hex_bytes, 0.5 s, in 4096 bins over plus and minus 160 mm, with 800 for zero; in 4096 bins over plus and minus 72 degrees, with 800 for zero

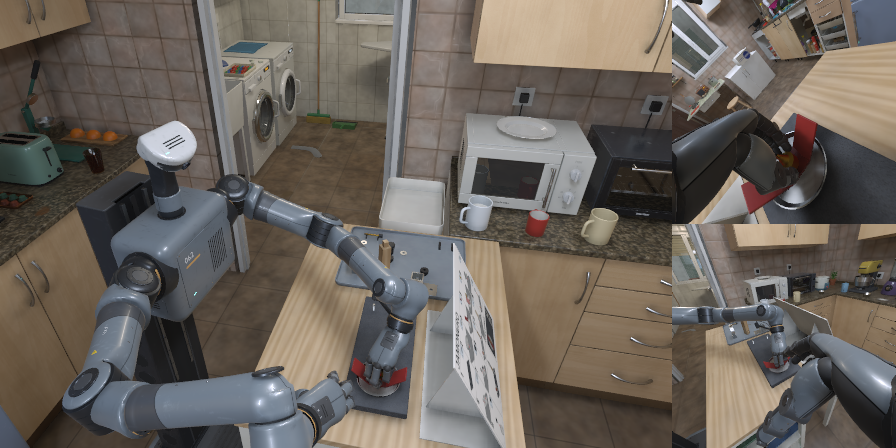R -52 708 495, -32 76 56, 87 0 49, 96, tips 17 -13 122, 29 106 123, 6 107 125, -18 107 121. L 105 952 727, 1 100 0, 55 -1 84, 23, tips 18 -26 124, 25 -66 124, 6 -66 124, -13 -40 66. Base. Camera 1005, 0 56 83, 100 0 0

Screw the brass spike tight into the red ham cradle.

8008008008008008000008008008008008008008008008008008008007FB7F78017FA7FC250C877FE7FD80280383280180082F8068007FF80D800800800
